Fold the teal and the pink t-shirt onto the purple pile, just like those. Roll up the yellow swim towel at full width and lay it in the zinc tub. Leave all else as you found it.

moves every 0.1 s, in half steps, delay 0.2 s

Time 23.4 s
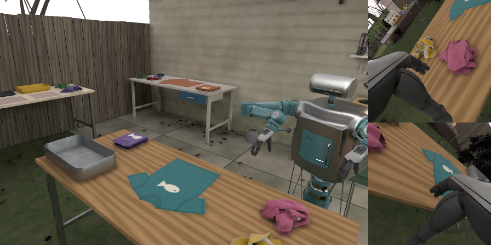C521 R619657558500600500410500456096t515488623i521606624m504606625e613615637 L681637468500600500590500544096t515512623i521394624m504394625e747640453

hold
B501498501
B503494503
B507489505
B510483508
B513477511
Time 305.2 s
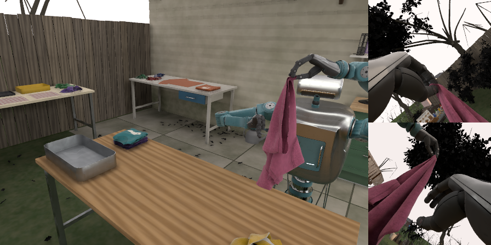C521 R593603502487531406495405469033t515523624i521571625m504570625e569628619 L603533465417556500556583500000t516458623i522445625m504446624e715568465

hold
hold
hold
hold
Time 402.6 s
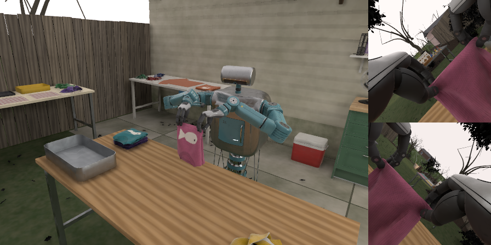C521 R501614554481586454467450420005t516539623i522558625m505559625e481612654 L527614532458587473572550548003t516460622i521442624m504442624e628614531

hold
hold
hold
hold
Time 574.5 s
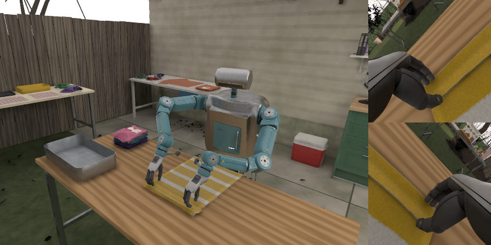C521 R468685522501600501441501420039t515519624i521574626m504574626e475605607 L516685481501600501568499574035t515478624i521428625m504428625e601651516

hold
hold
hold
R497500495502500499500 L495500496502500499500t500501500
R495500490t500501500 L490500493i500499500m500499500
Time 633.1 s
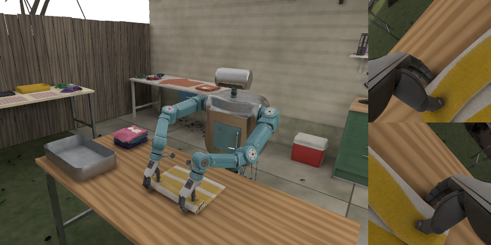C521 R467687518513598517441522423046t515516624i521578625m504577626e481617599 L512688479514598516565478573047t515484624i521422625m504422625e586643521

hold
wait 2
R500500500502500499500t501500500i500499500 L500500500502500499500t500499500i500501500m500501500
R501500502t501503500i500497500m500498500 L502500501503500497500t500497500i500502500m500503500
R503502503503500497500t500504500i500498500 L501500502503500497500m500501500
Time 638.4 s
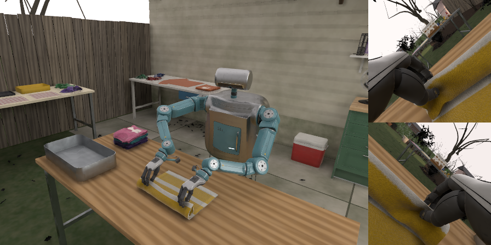C521 R462681512474590466445457428007t516537623i522559625m504560626e472621613 L507681473471590468560543567010t516463622i521439624m504438624e606664526

R517502522494500505500t500511496 L517502520494500505500
R512500516i499491497 L512500514
R507500511t500512496 L508500509
Rm500493497
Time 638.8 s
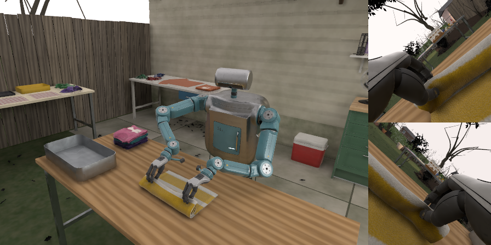C521 R466681517470587461447450431007t516537623i522559625m504560626e470623617 L511681478467587463558550565010t516463622i521439624m504438624e611668528

hold
L500500500
hold
R500500500498500501500 L502500501499500502500
R503502503495500503500e500500500 L503502505497500503500
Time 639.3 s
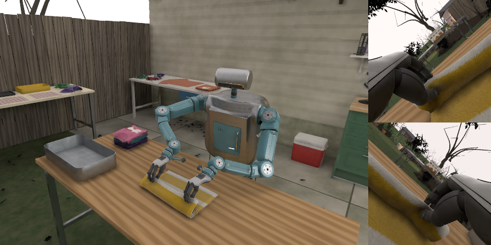C521 R467681518469587461448450431007t516537623i521559625m503559626e470623617 L512681479467587463557550565010t516463622i521439624m504438624e612668528

R508504509494500505500 L508504509494500505500
R512506514491500508500 L512506514491500508500
R515510519489500509500 L517510520488500511500
R518512524485500510500 L520512525486500512500
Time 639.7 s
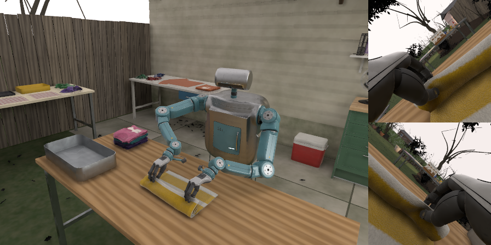C521 R468681519467584457449445433007t516537623i521559625m503559626e470624618 L513682481464584460556554563010t516463622i521439624m504438624e615671531

R518514524484502512500 L522514525484500512500
R521518527484502512500 L521516527486500512500
R522518525486500511500 L521518527488500511500
R517512520491500508500e505518506 L517514522491500508500
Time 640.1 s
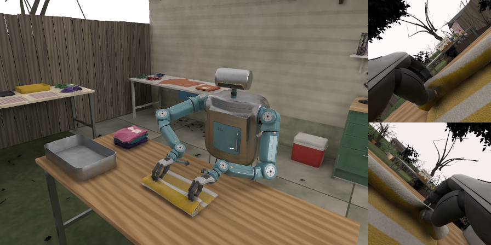C521 R472684524460576448454435440007t516537623i521559625m503559626e471631621 L517684486457576451550565557010t516463622i521439624m504438624e622676538

R511508514e502504501 L511508514
R506504508501500498500 L507502506500500500500
R503500505504500495500 L503500503504500495500
R503500503508500494500t500508498i499493498m501495498 L503500503506500493500
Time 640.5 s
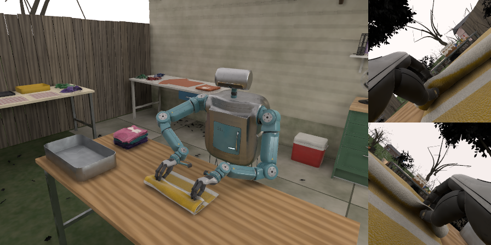C521 R474686527458572445456431443007t516537623i521559625m503559626e471633622 L520686489454572449548569554009t516463622i521439624m504438624e625679543

R502500501510500495500t499500500i500499499m501500499 L502500501509500492500t500493498i500506499
R502498501511500493500t499495501i500503500m501503499 L502500501511500491500t500494499i500505499m500503500
R499498502511500491500m500502499 L500498500511500491500t500495499i500504499
R499500502514500489500t499492500i500507500m500506500 L500498500512500489500t500498499i500502499m500501500
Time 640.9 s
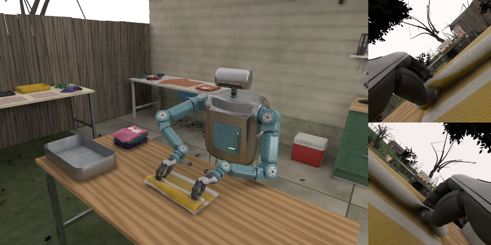C521 R475686528461577450453437439011t516534624i521560625m504561625e470631622 L521686489458578453552563558010t516464623i521439625m504439624e624677540

R500500500514500489500t500495500i500504500m500503500 L500498500512500489500t500503500i500499500m500498500
R502498501514500489500t500492500i500509500m500508500 L501500502514500489500t499510501i500492501m500492500e492488479
R501496502514500489500t500498500i500503500m500502500 L501498502514500489500t499507501i500496501m500496500
R503496503514500489500t500495500i500506500m500506500 L503496503514500488500t499511501i500491501m500492501
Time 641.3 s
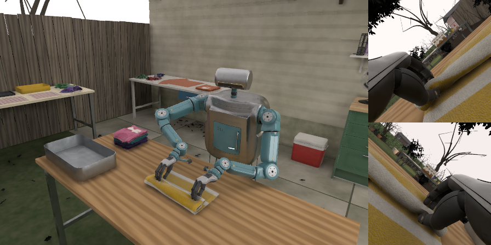C521 R475686528467585458448447433025t515527624i521567625m504566625e469628623 L521686490464584460556554563017t516468624i521437625m504436625e623675536

R503496503514500489500t500498500i500501500m500501500e495474494 L503496503514500488500t500504500i500496500m500498500
R503494503516500488500t500494500i500505500m500506500 L503494503515500486500t500507500i500490500m500493500
R503492503519500487500t500498500i500501500m500502500 L501492502517500486500t500501500i500498500m500499500
R500490500519500485500t500494500i500505500m500505500 L500490500517500484500t500506500i500495500m500494500
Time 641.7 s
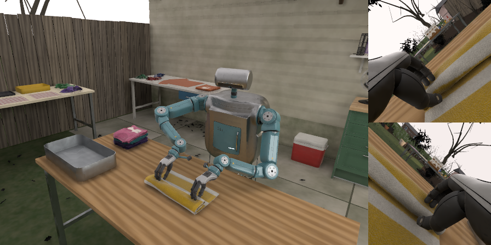C521 R476685530474591467444458428034t515523624i521571625m504571625e468623622 L522685491473591469561541568033t515477624i521429625m504430625e620673533

R497488497519500485500t500498500i500501500m500501500 L499490498519500485500t500503500i500499500m500498500
R494482492521500485500t500496500i500504500m500504500 L493482494520500483500t500505500i500497500m500495500
R491474487524500484500t500498500i500502500m500502500 L491474489522500482500t500502500i500499500m500498500
R484468483524500482500t500497500i500503500m500503500 L486468483523500480500t501503500i500498500m500497500
